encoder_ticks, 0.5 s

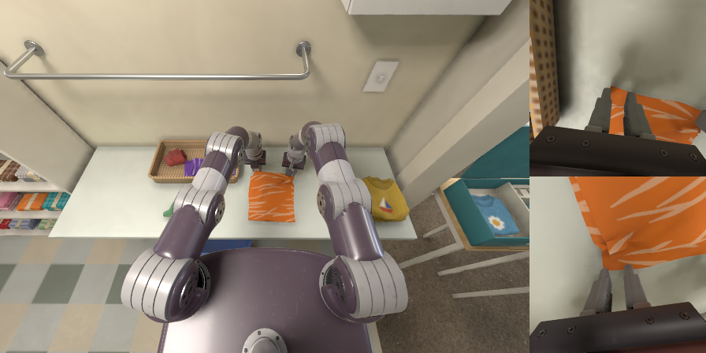R joints -7 84 -9 71 4 31 13, 573 -120 34, 5 4 -100, 16 99 5, 22. L joints -15 92 -17 62 2 35 -170, 596 38 35, 10 -5 -99, -6 -100 5, 22. Torso joints 812. Base. Head 0 57. Camera 14 0 875, 54 0 -84, 0 -100 0
1971,3001,1944,2854,2094,2404,2192,22,1875,3100,1854,2758,2076,2451,111,22,812,0,0,2048,2049,2701

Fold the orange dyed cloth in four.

1979,3032,1950,2830,2124,2394,2185,22,1877,3153,1855,2682,2093,2477,97,22,812,0,0,2048,2049,2701
